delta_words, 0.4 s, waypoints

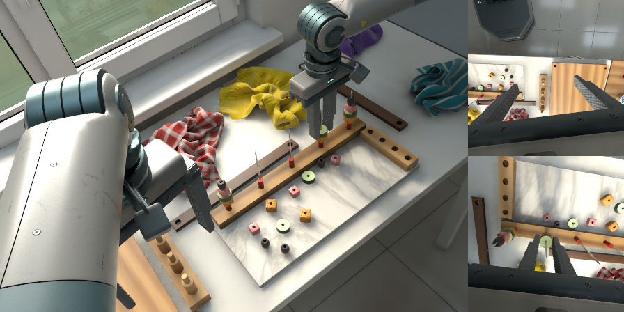R 91 684 639, 0 100 0, -82 0 -57, 28. L -162 479 245, 0 100 0, -70 0 -71, 128. Camera 780, -12 76 64, 99 15 0

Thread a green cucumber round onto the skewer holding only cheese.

R left 1 down 1 tipaway 0 open 11 L right 0
